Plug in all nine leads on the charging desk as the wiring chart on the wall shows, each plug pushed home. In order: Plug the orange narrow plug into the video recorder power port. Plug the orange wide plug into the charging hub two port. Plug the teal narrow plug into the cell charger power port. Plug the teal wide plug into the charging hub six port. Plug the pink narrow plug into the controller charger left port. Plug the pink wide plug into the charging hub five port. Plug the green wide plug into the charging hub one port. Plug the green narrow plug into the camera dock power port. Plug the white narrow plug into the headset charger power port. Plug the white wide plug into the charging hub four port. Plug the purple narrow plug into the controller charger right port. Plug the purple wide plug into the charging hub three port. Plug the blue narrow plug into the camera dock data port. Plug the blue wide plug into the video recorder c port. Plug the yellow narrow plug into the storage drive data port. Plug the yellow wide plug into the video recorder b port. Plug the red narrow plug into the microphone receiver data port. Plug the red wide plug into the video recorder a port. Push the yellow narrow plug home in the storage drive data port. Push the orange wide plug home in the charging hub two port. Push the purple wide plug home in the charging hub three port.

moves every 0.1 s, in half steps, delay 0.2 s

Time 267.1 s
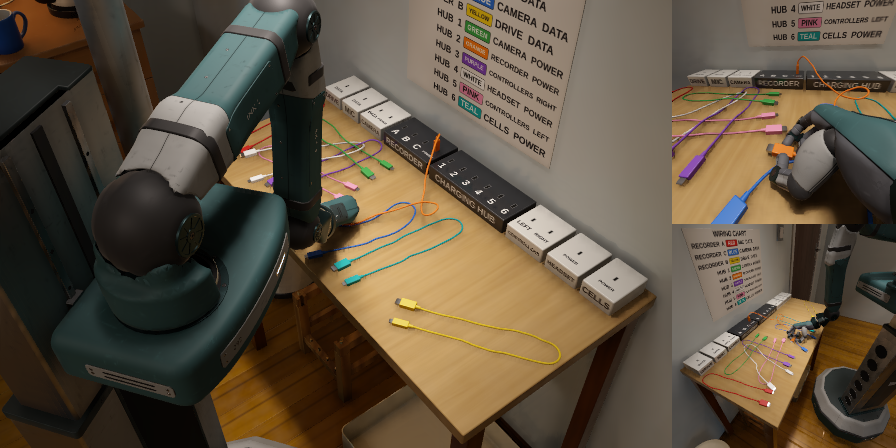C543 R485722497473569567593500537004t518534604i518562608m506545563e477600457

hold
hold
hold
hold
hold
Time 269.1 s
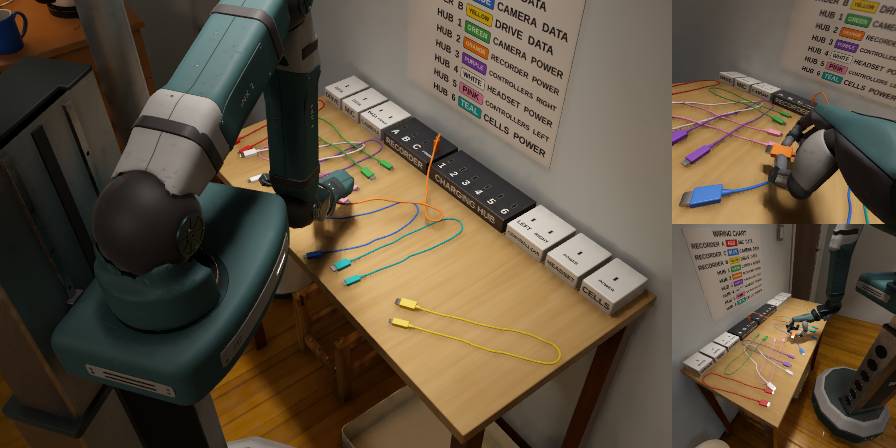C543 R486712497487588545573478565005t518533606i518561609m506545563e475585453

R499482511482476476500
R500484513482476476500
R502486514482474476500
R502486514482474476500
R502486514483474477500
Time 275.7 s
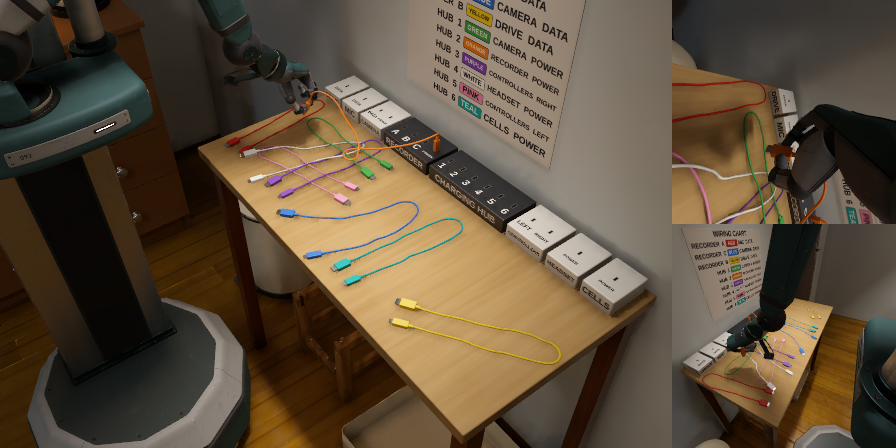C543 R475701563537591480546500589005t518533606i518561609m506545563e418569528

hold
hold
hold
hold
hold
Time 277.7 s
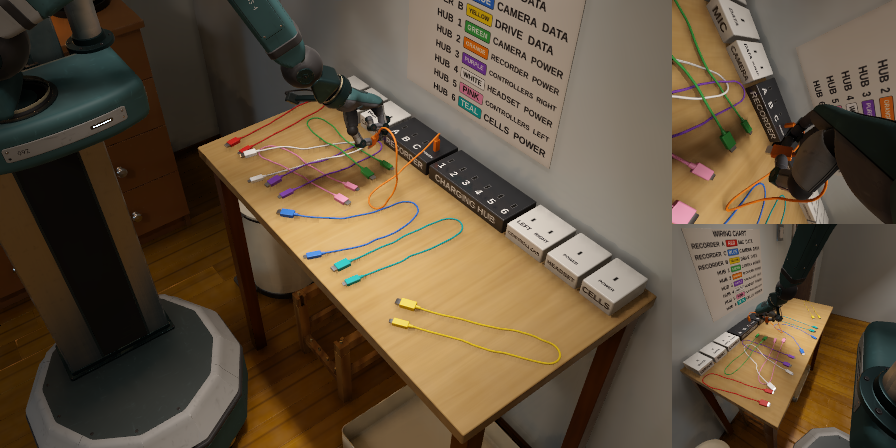C543 R514696516527591467577500564004t517533606i518560609m506545563e431575502

R602490481500504498500
R604492500500502498500
R604496512
R603504516
R584530518
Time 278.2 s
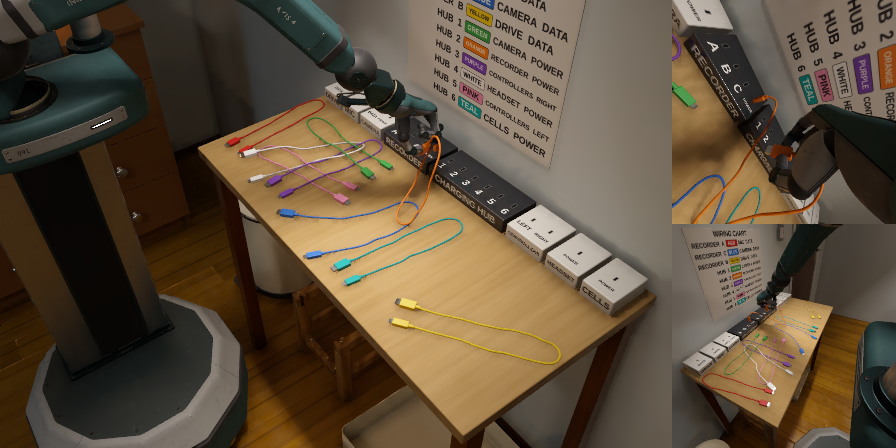C543 R540694509524591466581501559004t517533606i518560609m506545563e439592499

R558554517
R532556515
R514544511
R505524507t501507497i502491495
Rt501505498i501494497
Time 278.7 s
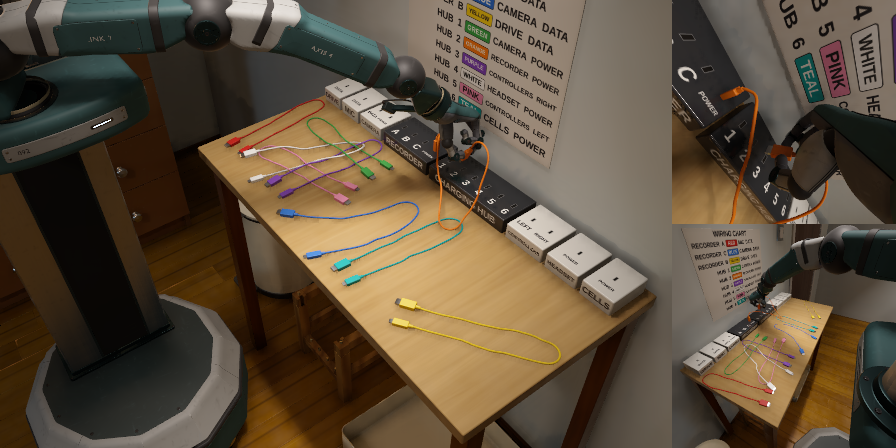C543 R557704513524591466581501559004t517533606i518560609m506545563e442622500

Rt501504498i501495497
hold
hold
Rm499497500
hold
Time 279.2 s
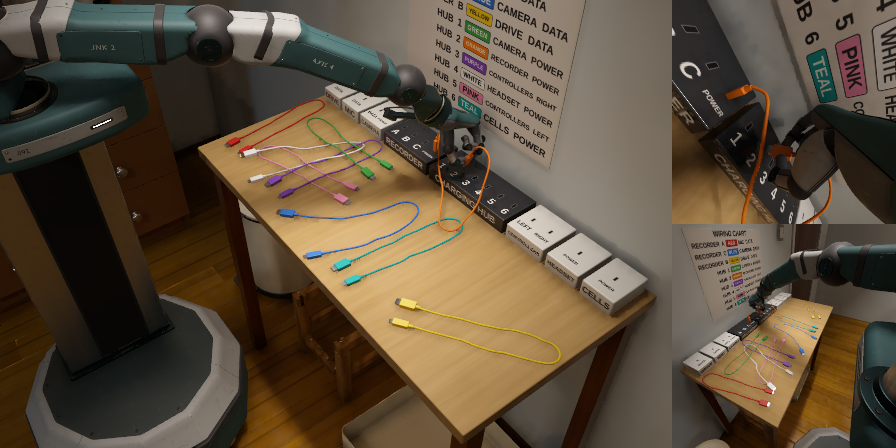C543 R557706513525591466580500559005t518533606i518560608m506545563e442624501

R500500500500500500500m499497500
Rm500498501
hold
hold
R498500500
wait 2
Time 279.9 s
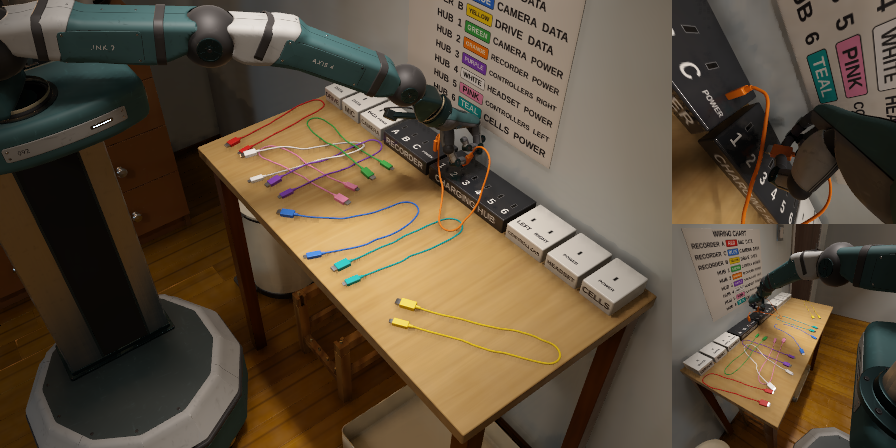C543 R557706513525591466580500559002t518533606i518561608m506541564e442624501

R500504500505506497500
R502508500511510494500
R500510498514514493500
R500510498514512493500
R500508500509508496500
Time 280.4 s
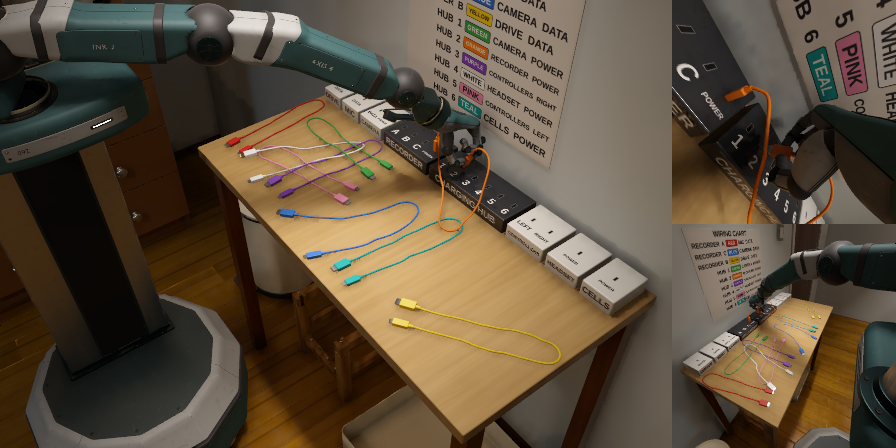C543 R558708513526592470583495555002t518533606i518561608m506541564e442623500

R500510502
R498510502
R496510501
R495508503
R495506505500498500500
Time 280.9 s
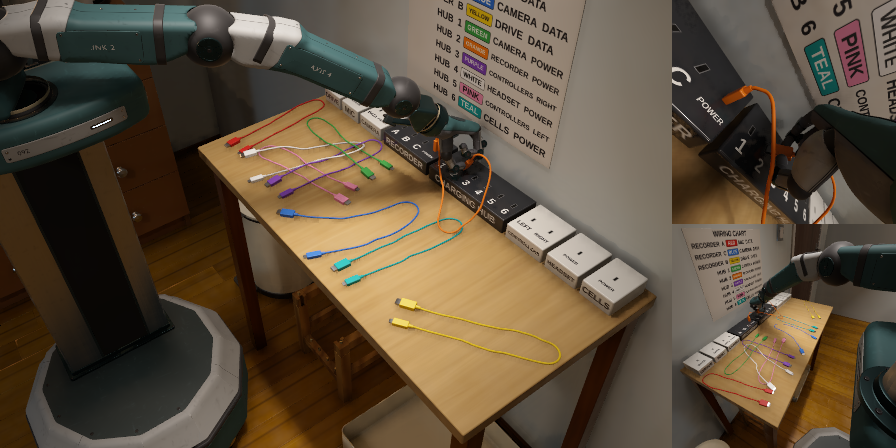C543 R558710513527593473586490550002t517533606i518561608m506541564e442623500

R495506505
R494506507
R492508508
R490508510m499499500
R490510510500498502500
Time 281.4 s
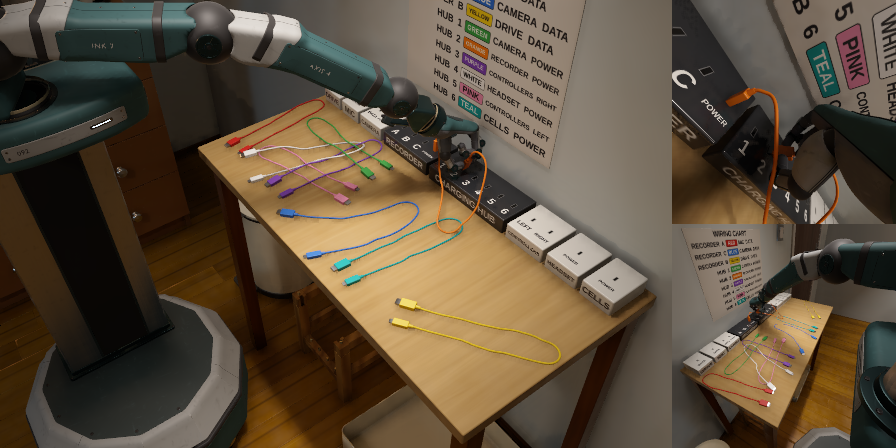C543 R557710514527592473585489551003t517533606i518561608m506541564e442622501

R492510510m499499501
R494508507500498500500m500499502
Ri500496498
hold
Rm501502499
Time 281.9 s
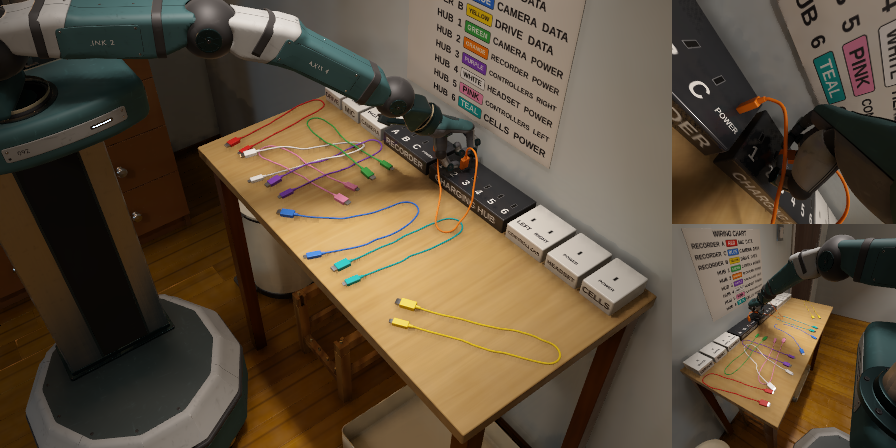C543 R555711517528592474585489552002t517533606i518561608m505539564e442620502

Rm501502499
Rt501496501i500504500m501505510
Ri500504499m500505511
Rt500495501i499505499m500504512
Rt500498500i500502500m500501504
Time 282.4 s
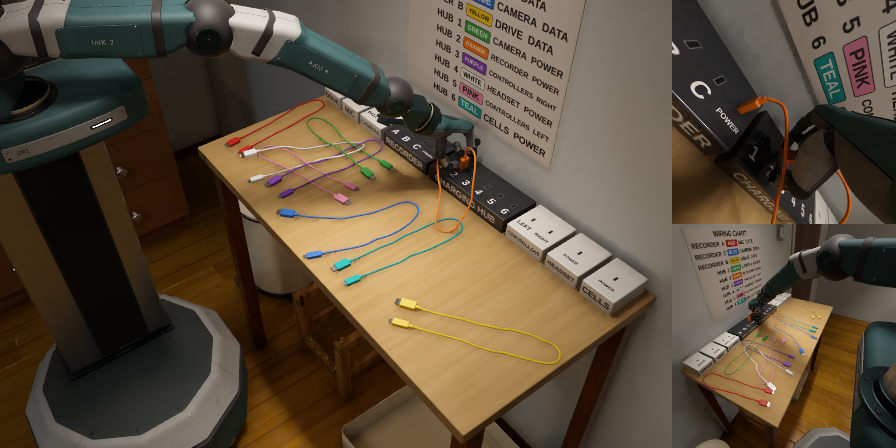C543 R555711517527592474585490552005t518532606i518562608m506542569e442620502

R500498500i500499500m500499500
R502494500t500501500
R502488500
R502486498
R503488497
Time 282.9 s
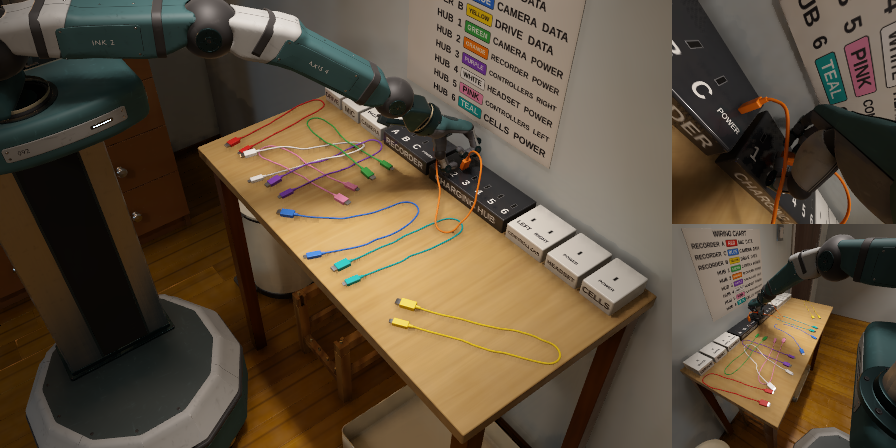C543 R555711517527592474585490552010t518529607i518564607m506544574e442620502

R503494495
R503498495500500500500
R503500495
hold
R500500498500500500500
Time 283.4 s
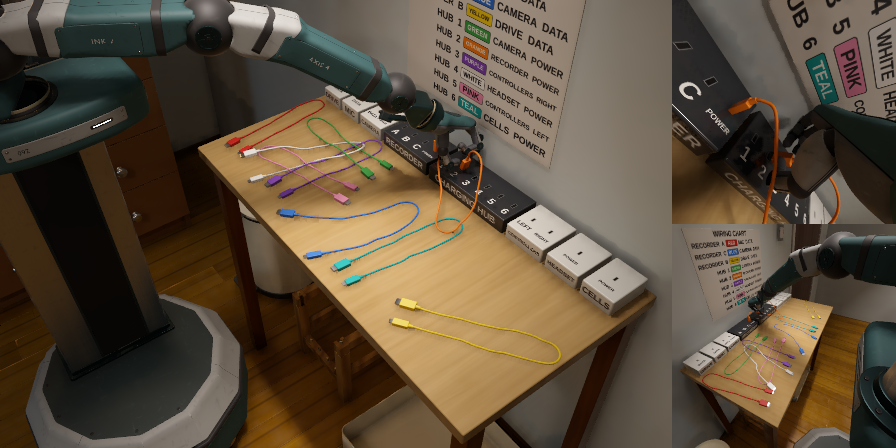C543 R556709516527592473585490552009t518530607i518564607m506544574e442620501

hold
hold
R501496496
R504496493502502500500
R504498491
R504500491500502500500
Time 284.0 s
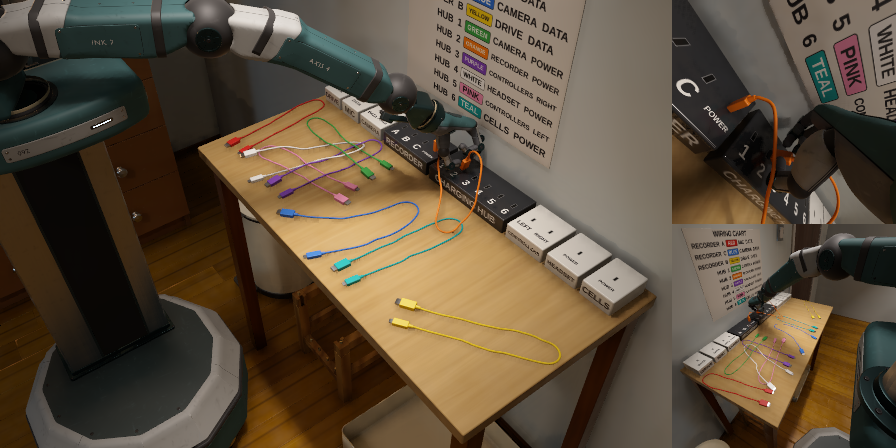C543 R557708515527592473585490551009t518530607i518564607m506544574e442620501

hold
hold
R500500498
hold
hold
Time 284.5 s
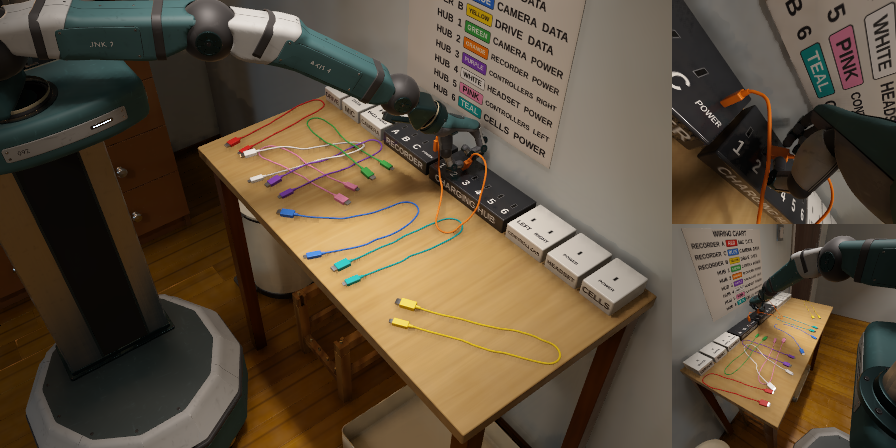C543 R557708514527593473586490550009t518530607i518564607m506544574e442621500

hold
R500500498
R503502497
hold
hold
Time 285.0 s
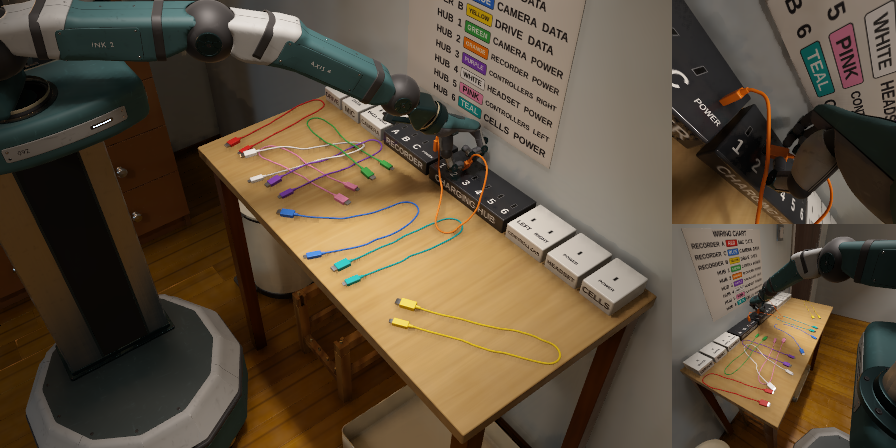C543 R558708513527593473586490550009t518530607i518564607m506544574e442622500

hold
hold
hold
R503498503
R505498503
hold
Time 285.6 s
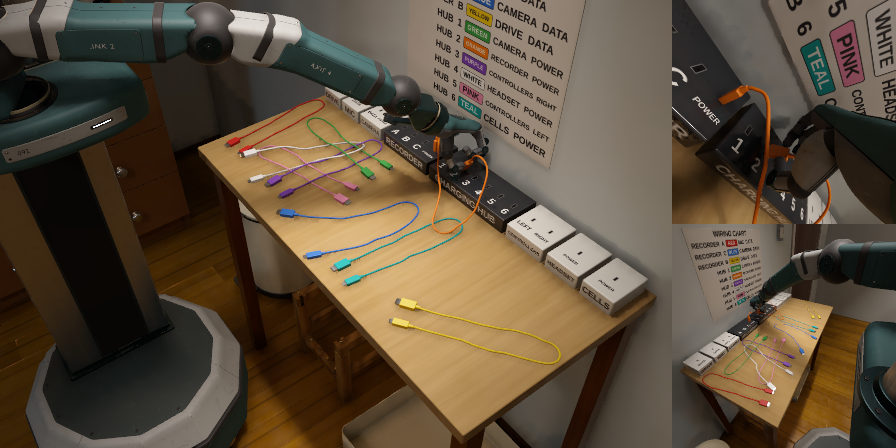C543 R558708513527592473586490550009t518530607i518564607m506544574e442623500

hold
hold
R498500500t500504500i500495501
hold
R498500498i501495500
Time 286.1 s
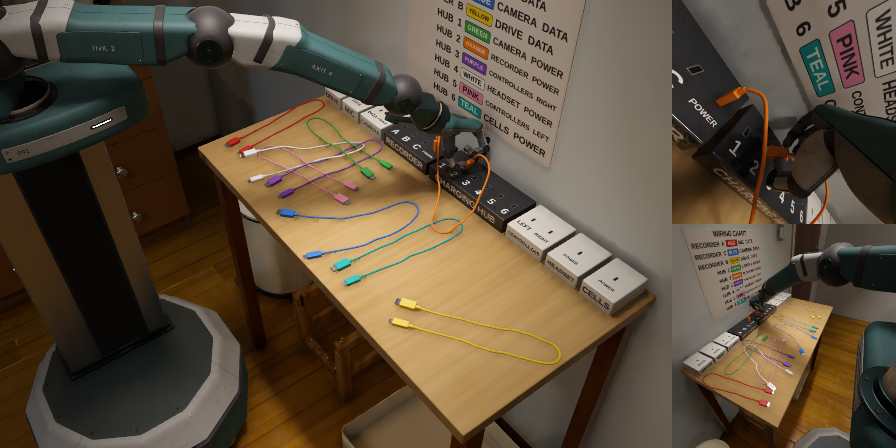C543 R558708513527593473586490550008t518530607i518563608m506544574e442624500

Rt500499499i500499499
Rt500502498i501497497m500500498
Rt500504497i501494496m500500497
Rt500506497m500500497
Ri501493498m500500497
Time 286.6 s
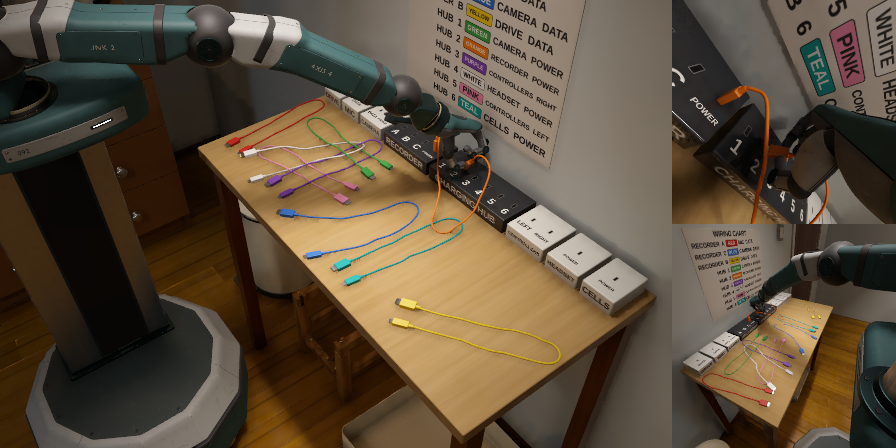C543 R558709513527593473586490550005t518532606i518560607m506544572e442623500

Rt500506498m500500497
Rm500500497
Rm500500497
R498500500501502496500
R496502499505504489500t500507496i501493496m500500497
